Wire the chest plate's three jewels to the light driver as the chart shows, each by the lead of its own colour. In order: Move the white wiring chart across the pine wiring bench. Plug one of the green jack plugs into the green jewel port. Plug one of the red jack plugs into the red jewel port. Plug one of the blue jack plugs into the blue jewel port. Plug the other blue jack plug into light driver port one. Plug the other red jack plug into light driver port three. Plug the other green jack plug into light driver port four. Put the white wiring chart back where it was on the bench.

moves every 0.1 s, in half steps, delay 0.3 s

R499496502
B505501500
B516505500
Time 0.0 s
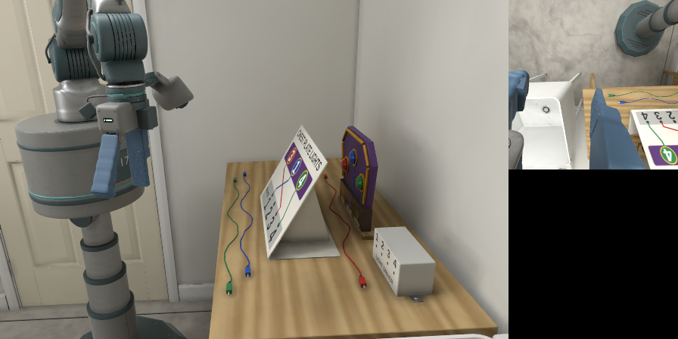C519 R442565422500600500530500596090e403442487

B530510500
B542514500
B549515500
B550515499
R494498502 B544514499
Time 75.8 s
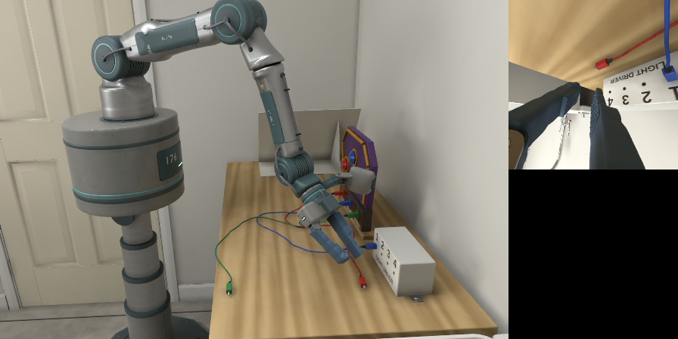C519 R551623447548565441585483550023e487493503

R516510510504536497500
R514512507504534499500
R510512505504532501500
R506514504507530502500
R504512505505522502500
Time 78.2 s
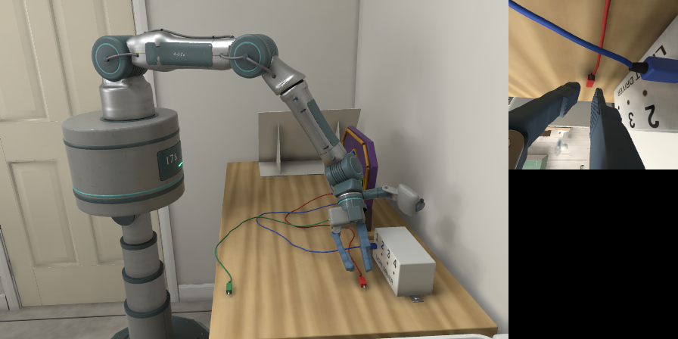C519 R556634449507571430598483492023e495513515

R498508501
R496506502
R496504502
R498504501
R498504501
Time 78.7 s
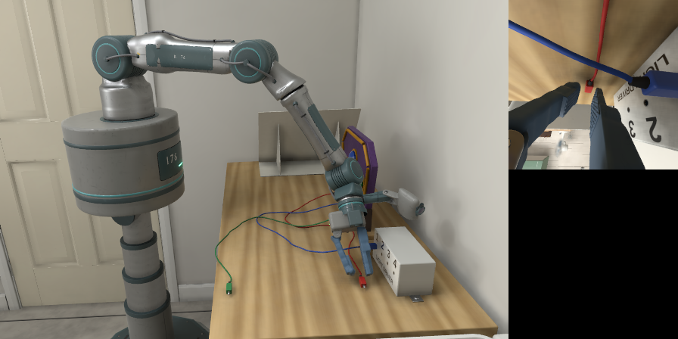C519 R557636449506571430598483491023e495516515

R496506502
R496506502
R498504501
R498502501
R498496501
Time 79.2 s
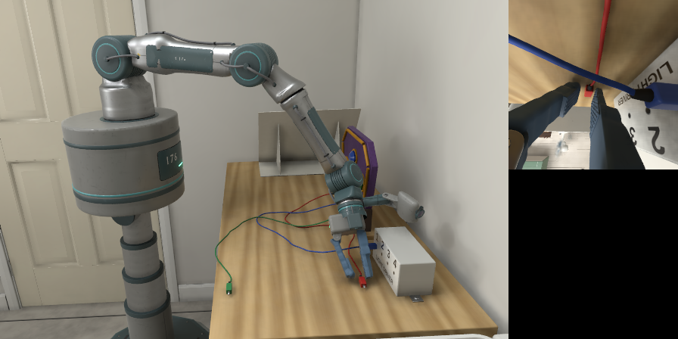C519 R557639449506571430598482491023e495518516

hold
hold
hold
hold
hold
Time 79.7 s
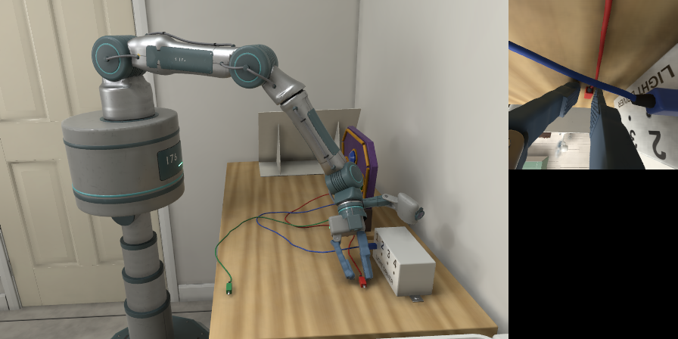C519 R557639449506571430598483491023e495519516

R495496498
R492496497500500500477
hold
R496498500
hold
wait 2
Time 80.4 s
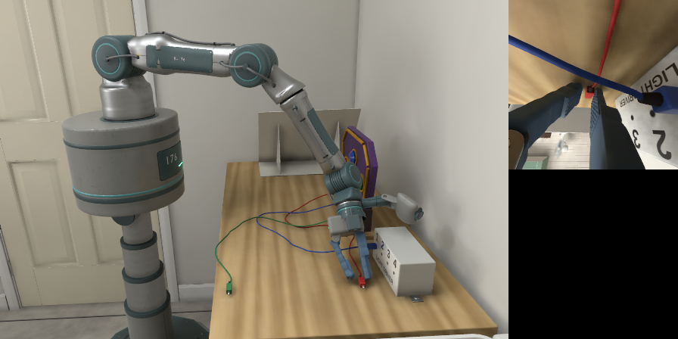C519 R556639449507571430598483491011e495518515

hold
hold
R496496502500500500528
hold
R498496501
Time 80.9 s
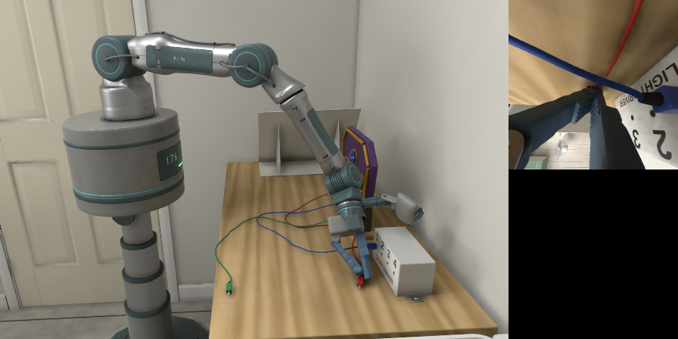C519 R556639449506571430598483491000e495519515

hold
hold
hold
hold
hold
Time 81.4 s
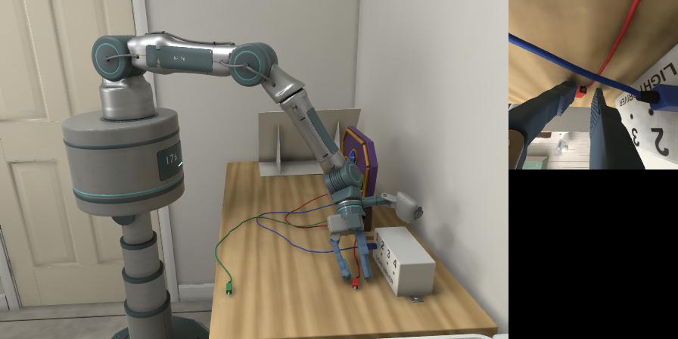C519 R556639449506571430598483491028e495518515

R497488499
R499476498
R504470498497500499500
R504472500497500499492
R505482502
R501490502
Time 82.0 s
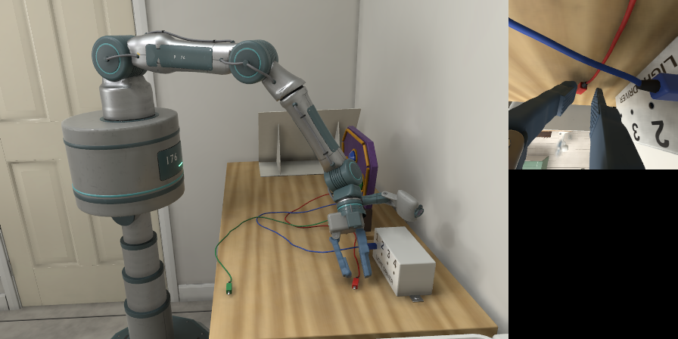C519 R556636449506571430598483491028e495516515

R498496501
hold
hold
R491492496504504500500
R485488492509510500500
R479486486513516500500
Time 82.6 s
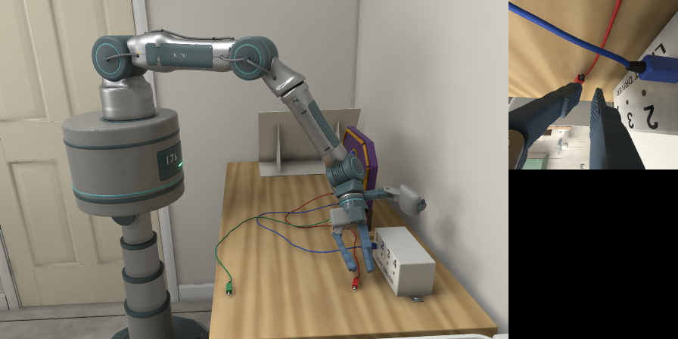C519 R557633449506571429598482491020e495514515

R475488486515522503500
R477496492516526505500
R485506502515528506500
R494508506510522506500
R500506507505514504500
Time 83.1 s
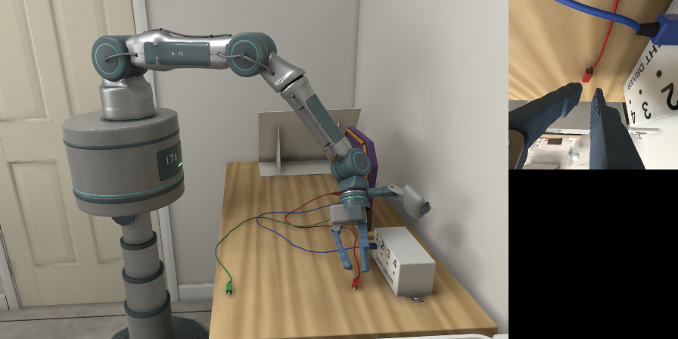C519 R553631446496578437596485476020e494512512

R499502505501508502500
R498498504501504502500
hold
R497498502
hold
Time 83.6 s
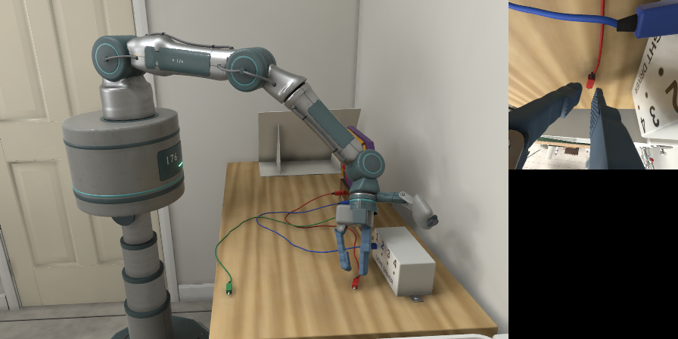C519 R552634447484581444592491461020e493521511

hold
hold
R499498503
R499500505501498497500
R500502507
R499504505
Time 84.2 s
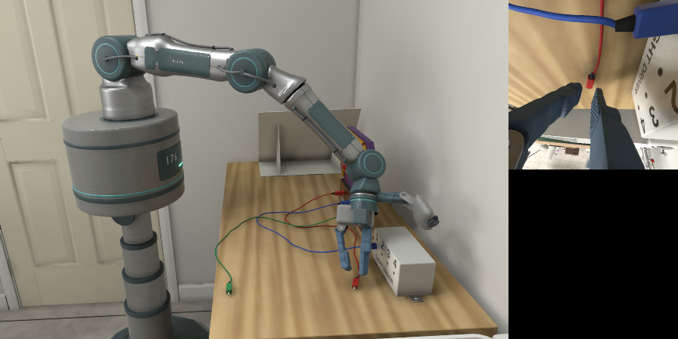C519 R552634447483581444592492461020e493521511

R499508505500498500500
R498508504
R498506501
R498506501
R497506502
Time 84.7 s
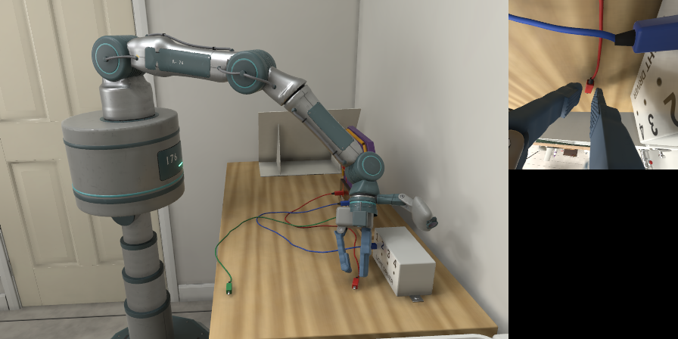C519 R552636448485582445592491462020e493522512

R497506502
R497504502
R497504502
R498504501
R498504501
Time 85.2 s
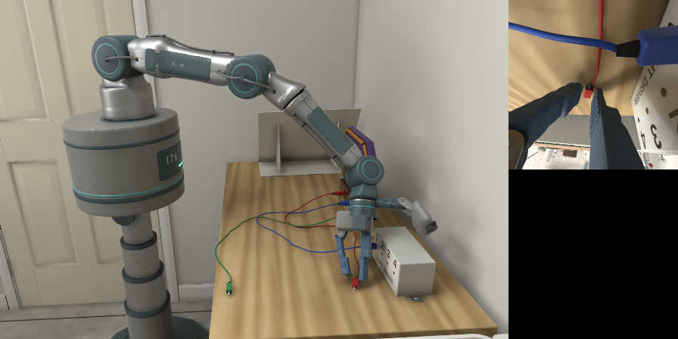C519 R553639448485582445592491462020e493525512

R497502502
R497496502
hold
hold
hold
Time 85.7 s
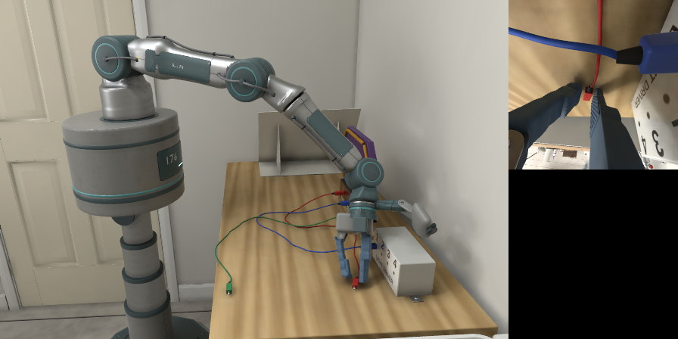C519 R553640448485582444592491462020e493527512

hold
hold
R492496498
R488496495500500500480
hold
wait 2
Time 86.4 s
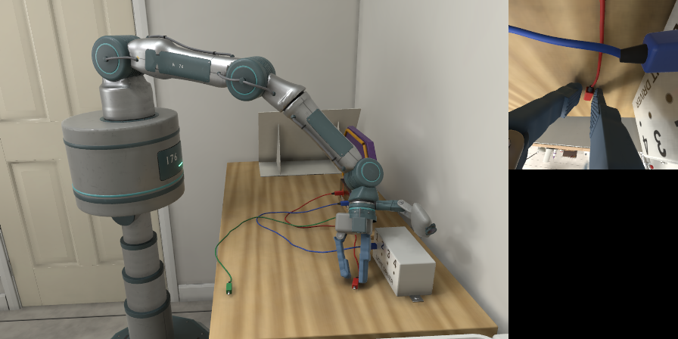C519 R552640448485582445592491462020e493526512

hold
hold
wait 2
R498496504
hold
hold
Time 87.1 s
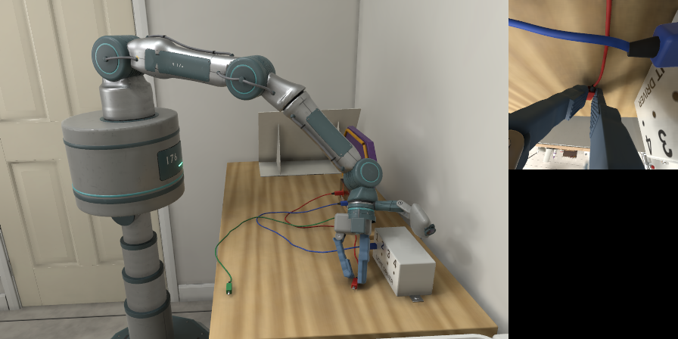C519 R551640447485582445592491462010e493526511

R497496502
hold
R497494502
R498484497498496501500
R499474491496492500500
R499470482491486500500
R503472476488478500500
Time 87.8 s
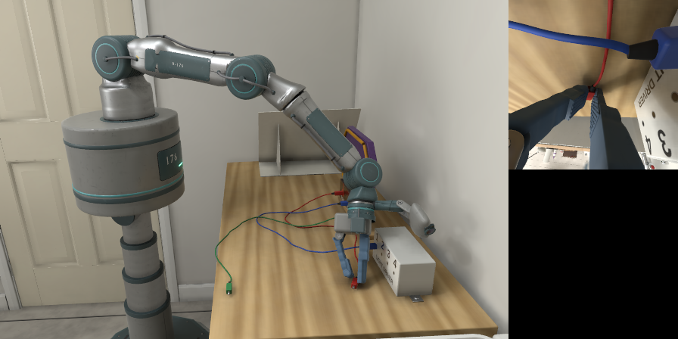C519 R551640448485582445592491462010e493525512

R505478475489470501500
R507482479490466503500
R507486486492464501500
R506486494494464502500
R506488500497464503500
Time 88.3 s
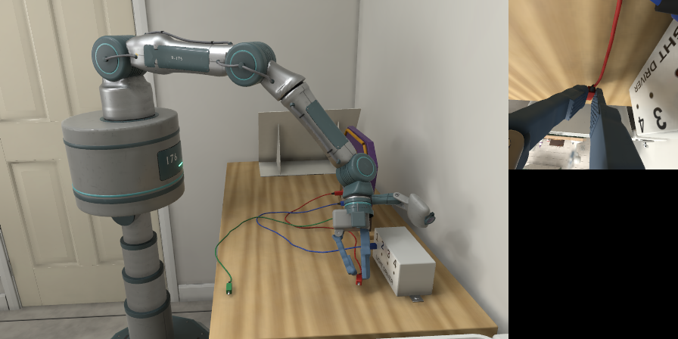C519 R553634442495577437597489479010e493516510

R505492505498462502500
R503494510498462504500
R500494514500464504500
R501494514502464504500
R498494516501462504500
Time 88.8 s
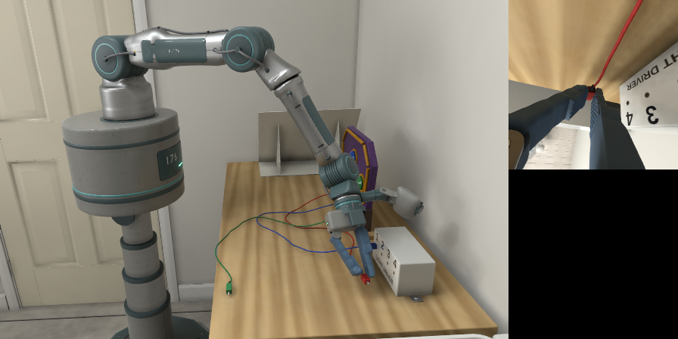C519 R555631440516574435599492514010e492507507

R498492516501462504500
R497492516501464504500
R499490513500464504500
R498490512500462504500
R500488512499462504500
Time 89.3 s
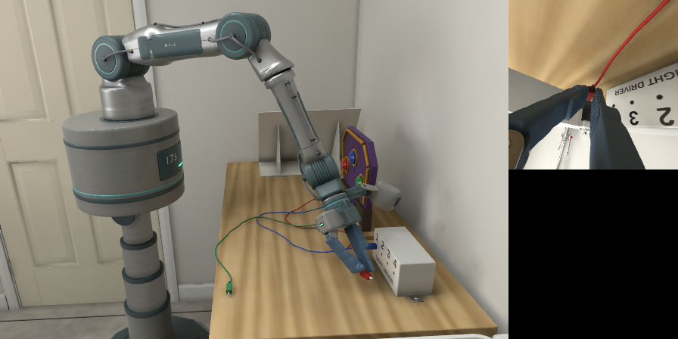C519 R556630444535575444588495548010e489500503

R501486511499462502500
R502488513499462501500
R499490514500462503500
R499492516499462506500
R500492514499462506500
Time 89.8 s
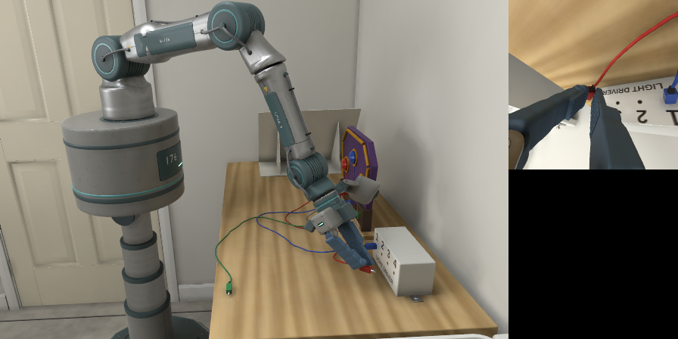C519 R557628446549576458566499575010e485495498

R502492517500462504500
R502490519502462504500
R504490518501462504500
R507490517501464504500
R507490515501464504500
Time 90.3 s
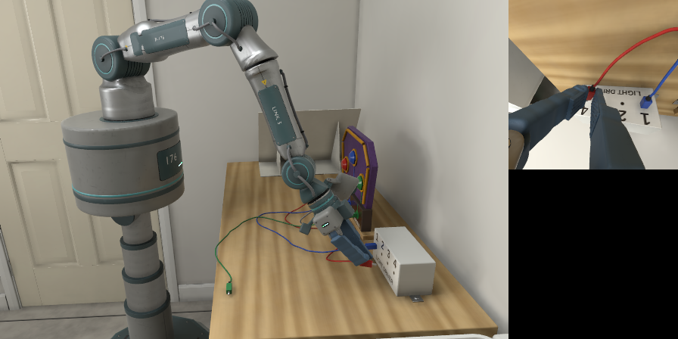C519 R557626450558578477536501593010e481492492

R506490513501468504500
R503492510502476504500
R500494508502484504500
R498496506500490504500
hold
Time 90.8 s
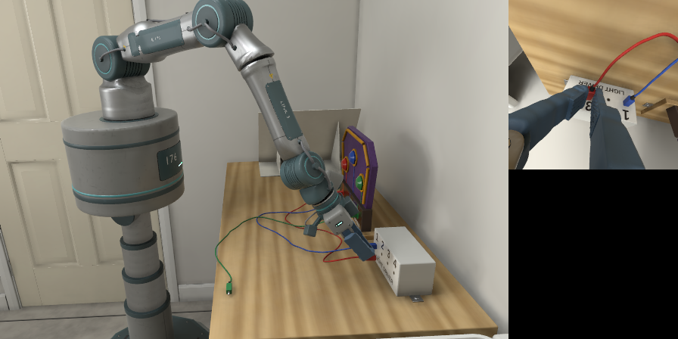C519 R560624453560580497504501600010e478493488

hold
hold
hold
hold
hold
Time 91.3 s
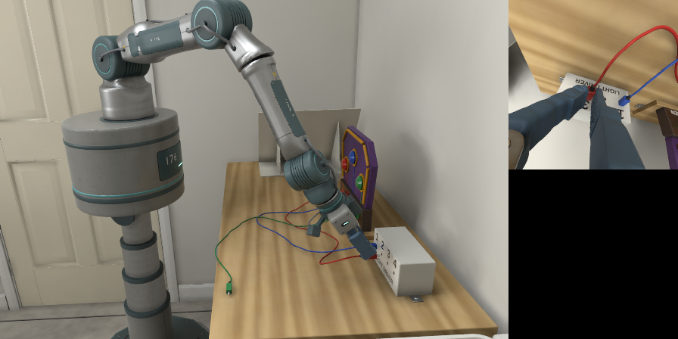C519 R560624454558582503495500600010e478494488

R500510502500498498500
R506524502500496496500
R512526503500494496500
R516518503498496496500
R510506503
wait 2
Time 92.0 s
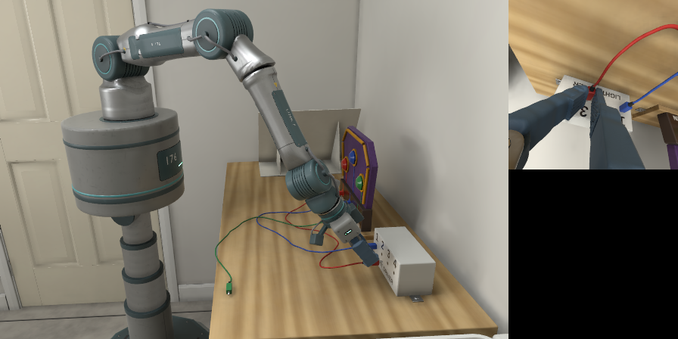C519 R562629454559581505492499600010e478499487

R498498504500498500500
hold
R498498502
hold
hold
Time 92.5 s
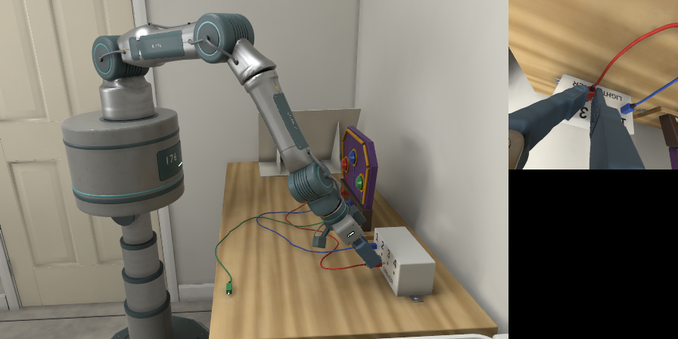C519 R563630454560580505491500600010e479501487

R502496504500502500500
R507496505
R510496505
R508498503500500498500
R508496503
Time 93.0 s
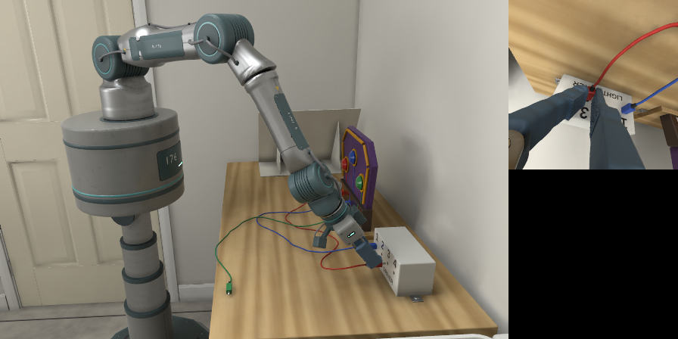C519 R564630454560580505492500600010e479502487

R510496501
R512494499
R514494499
R516494499
R518494498
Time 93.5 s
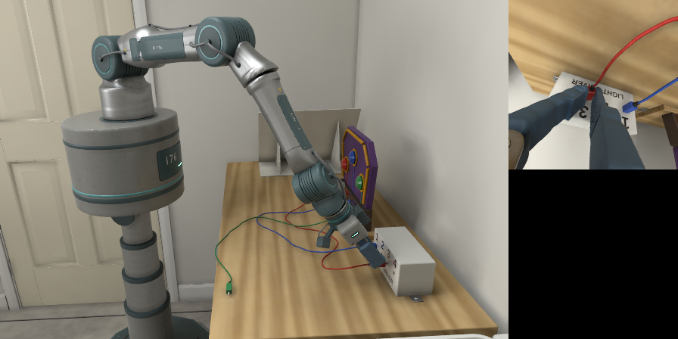C519 R565630455560580506492499600010e479503488

R520494498
R518494498
R522494498
R500498502500500500500
R498496500498500498500
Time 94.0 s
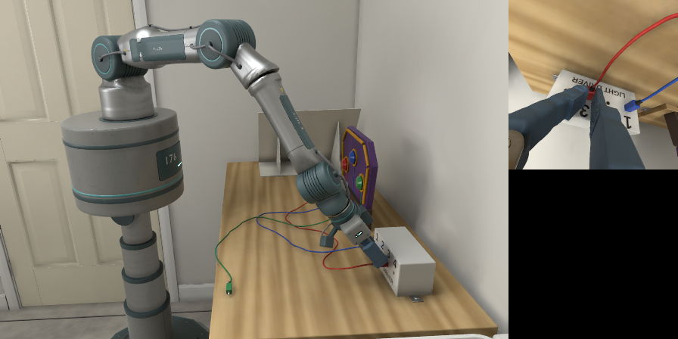C519 R567630455559581506492499600010e480505488

hold
hold
hold
hold
R498494500498502498500
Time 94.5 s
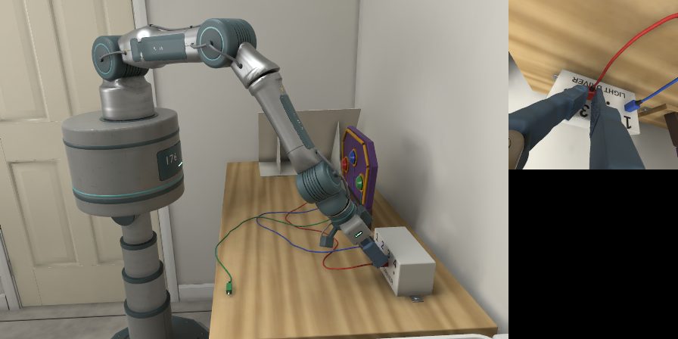C519 R567630455559580506492499600010e480504488

R496494500
hold
hold
R496494500500500500510
hold
hold
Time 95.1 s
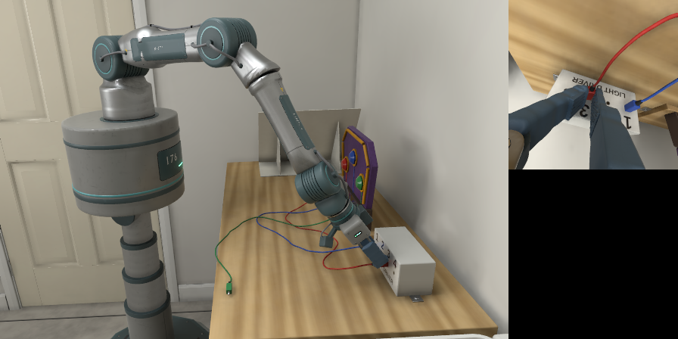C519 R567630455560580505492500600010e480504488

hold
hold
R498496502
hold
hold
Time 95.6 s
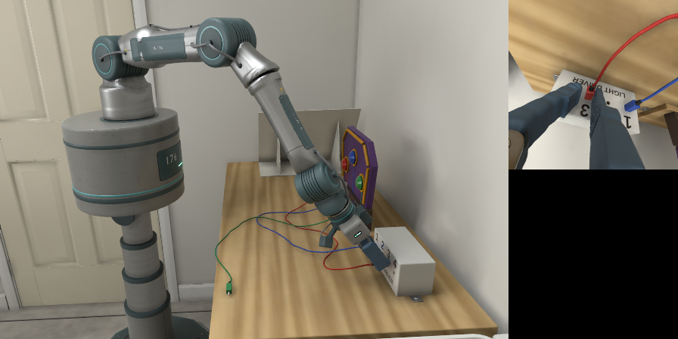C519 R567630454560580505492499600020e480504488

R490484503500502498500
R484472502500506498500
R482464498502512496500
R480462497504520494508
R478462491504526494500
R474462489506530496500
